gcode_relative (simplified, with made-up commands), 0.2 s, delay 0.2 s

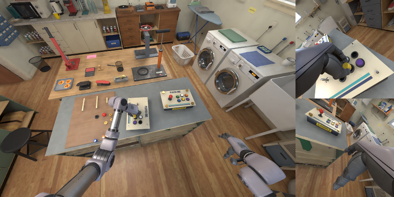R 399 -421 194, 0 0 -100, 100 0 0, 96, tips 15 -12 123, 26 105 124, 5 106 125, -16 106 122, -40 102 103. L 516 182 101, 0 0 -100, -21 98 0, 16, tips 15 -30 124, 22 -62 125, 5 -61 125, -12 -43 55, -28 -40 50. Base. Head 11 57. Camera 228 14 855, 53 11 -84, 20 -98 0

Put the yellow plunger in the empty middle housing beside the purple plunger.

T2 G91 G1 X0.3 Y-0.3 Z-1.7 A0.0 B0.2 C0.0 S1.7
